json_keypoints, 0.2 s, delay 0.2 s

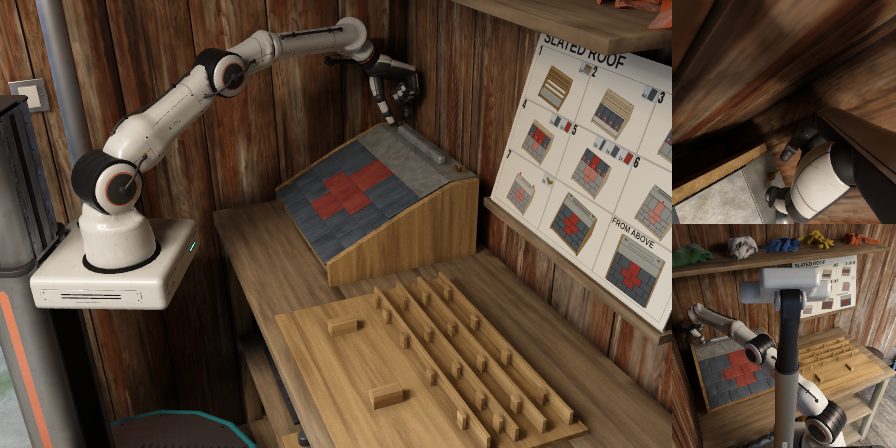R 672 631 242, 26 -15 -96, 61 79 4, 27, tips 21 33 176, 22 100 178, 9 62 100, -14 57 92, -31 56 80. Base. Camera 690 -1356 928, -10 88 -46, 100 8 -4
{"arm": {"points": [641.3, 648.7, 357.1, 657.6, 612.4, 241.4, 686.4, 650.0, 243.4], "thumb": [21.2, 32.6, 176.4], "index": [21.7, 100.5, 177.8], "middle": [9.3, 62.0, 99.9], "ring": [-14.0, 57.3, 91.5], "little": [-30.5, 56.1, 80.3]}, "base": [0.0, 0.0, 0.000]}

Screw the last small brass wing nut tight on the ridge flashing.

{"arm": {"points": [608.9, 609.2, 405.1, 612.4, 578.6, 286.4, 644.8, 616.8, 288.1], "thumb": [21.2, 30.5, 176.4], "index": [21.4, 102.3, 177.7], "middle": [9.3, 61.0, 104.9], "ring": [-14.0, 56.4, 92.8], "little": [-29.8, 55.9, 84.6]}}
